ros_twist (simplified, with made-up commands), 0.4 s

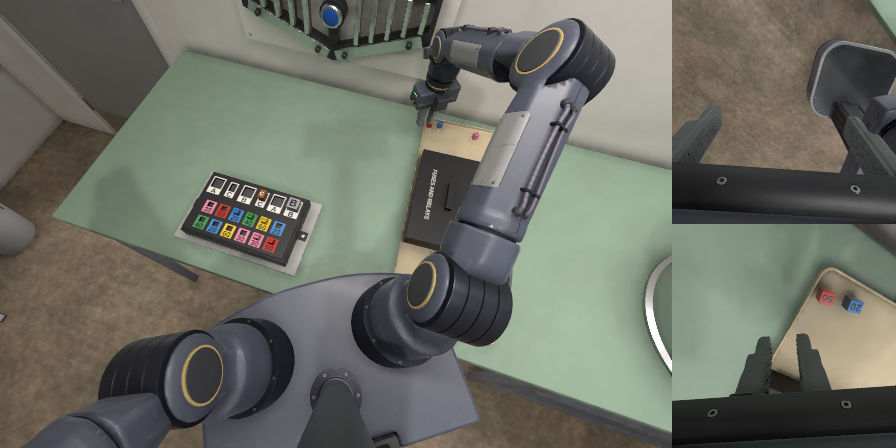R 561 -418 77, -1 1 -100, 4 -100 -1, 22. L 172 460 356, 0 0 -100, 10 -99 0, 110. Base. Head -15 66. Camera 29 -15 745, 39 -10 -91, -26 -97 0

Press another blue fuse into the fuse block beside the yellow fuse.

right_twist: {linear: {x: 0.038, y: -0.156, z: -0.040}, angular: {x: 0.00, y: -0.01, z: -0.70}}
right_gripper: {position: 0.022}
left_twist: {linear: {x: 0.000, y: -0.001, z: 0.000}, angular: {x: 0.00, y: 0.00, z: 0.00}}
left_gripper: {position: 0.110}
cmd_vel: {linear: {x: 0.000, y: 0.000}, angular: {z: 0.000}}
head: {pan: 0.00, tilt: 0.00}
